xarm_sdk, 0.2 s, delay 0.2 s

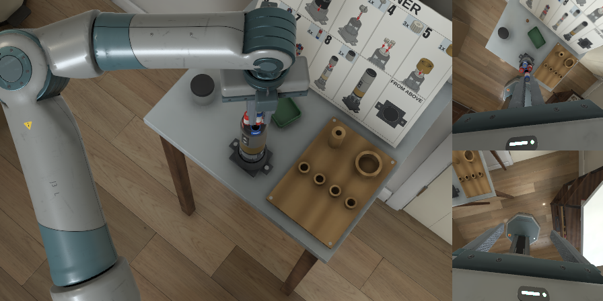R 398 -20 330, 0 0 -100, 0 -100 0, 128. L 452 453 272, 0 0 -100, 91 -43 0, 13. Camera 202 125 1253, 16 29 -94, 87 -50 -1
right.set_servo_cartesian([398.2, -19.8, 330.0, 179.9, 0.1, 0.0])
right.set_gripper_position(850)
left.set_servo_cartesian([451.6, 453.0, 271.7, -179.8, -0.1, 64.8])
left.set_gripper_position(85)

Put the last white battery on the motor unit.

right.set_servo_cartesian([398.3, -20.2, 329.9, 180.0, 0.1, 0.0])
left.set_servo_cartesian([450.2, 454.7, 254.6, -179.7, -0.1, 65.0])
left.set_gripper_position(0)
